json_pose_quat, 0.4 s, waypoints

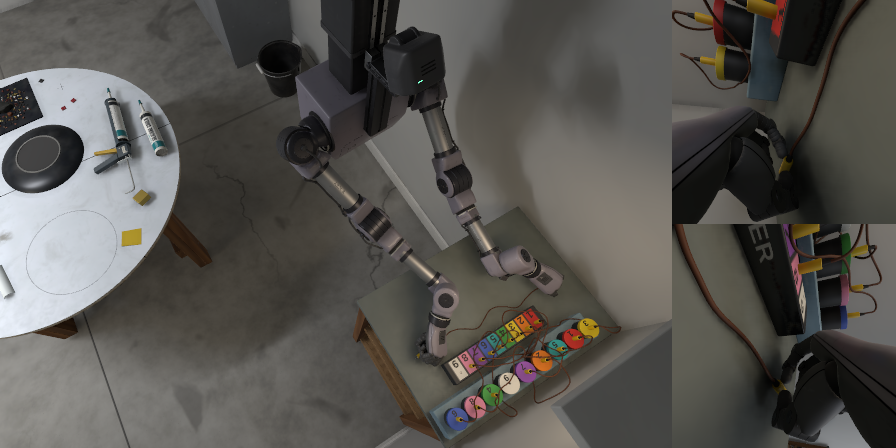R 685 -212 7, -8 -65 -75, 97 -21 8, 0, tips 16 35 106, 22 57 105, 5 43 71, -11 40 63, -27 38 57. L 740 301 6, 5 66 -75, -100 -3 -8, 7, tips 16 -30 107, 22 -59 107, 5 -43 73, -11 -40 65, -27 -38 59. Base. Camera 635 -488 1367, -32 21 -92, 56 83 -1
{"right": {"position": [0.685, -0.212, 0.007], "rotation": [0.250, 0.737, 0.577, -0.248], "gripper": 0.000, "thumb": [0.016, 0.035, 0.106], "index": [0.022, 0.057, 0.105], "middle": [0.005, 0.043, 0.071], "ring": [-0.011, 0.040, 0.063], "little": [-0.027, 0.038, 0.057]}, "left": {"position": [0.740, 0.301, 0.006], "rotation": [0.272, -0.681, 0.642, 0.224], "gripper": 0.007, "thumb": [0.016, -0.030, 0.107], "index": [0.022, -0.059, 0.107], "middle": [0.005, -0.043, 0.073], "ring": [-0.011, -0.040, 0.065], "little": [-0.027, -0.038, 0.059]}, "base": [0.000, 0.000, 0.000]}

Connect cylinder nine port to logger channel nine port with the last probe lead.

{"right": {"position": [0.688, -0.212, 0.005], "rotation": [0.268, 0.731, 0.571, -0.261], "gripper": 0.002, "thumb": [0.016, 0.030, 0.108], "index": [0.022, 0.062, 0.110], "middle": [0.005, 0.043, 0.074], "ring": [-0.011, 0.040, 0.066], "little": [-0.027, 0.038, 0.060]}, "left": {"position": [0.744, 0.300, 0.005], "rotation": [0.291, -0.676, 0.635, 0.236], "gripper": 0.008, "thumb": [0.016, -0.029, 0.108], "index": [0.022, -0.059, 0.109], "little": [-0.027, -0.038, 0.060]}}
